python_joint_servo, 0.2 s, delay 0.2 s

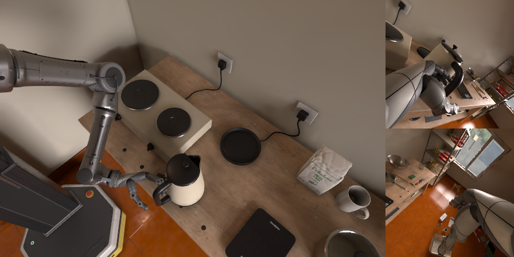R joints 113 34 -71 67 -100 87 -122, 673 56 1481, 0 0 -100, 100 0 0, 104, tips 9 -10 133, 25 112 135, 7 113 135, -11 113 131. L joints 2 55 -60 114 127 87 16, 452 397 930, 97 -11 -20, -11 -99 0, 59, tips 13 -13 134, 25 -88 135, 6 -88 135, -11 -89 131. Torso joints 927. Camera 723 327 1790, -37 37 -85, 73 69 -1
right.servo_j([1.973, 0.588, -1.240, 1.178, -1.745, 1.523, -2.126])
right.gripper.move(0.104)
right.move_thumb(0.009, -0.010, 0.133)
right.move_index(0.025, 0.112, 0.135)
right.move_middle(0.007, 0.113, 0.135)
right.move_ring(-0.011, 0.113, 0.131)
left.servo_j([0.036, 0.960, -1.053, 1.987, 2.218, 1.524, 0.286])
left.gripper.move(0.059)
left.move_thumb(0.013, -0.013, 0.134)
left.move_index(0.025, -0.088, 0.135)
left.move_middle(0.006, -0.088, 0.135)
left.move_ring(-0.011, -0.089, 0.131)
torso.move(0.927)

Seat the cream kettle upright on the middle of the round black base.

right.servo_j([1.974, 0.589, -1.239, 1.181, -1.745, 1.525, -2.123])
left.servo_j([0.105, 0.962, -1.128, 1.856, 2.048, 1.336, 0.423])
left.move_thumb(0.012, -0.013, 0.134)
left.move_middle(0.006, -0.089, 0.136)
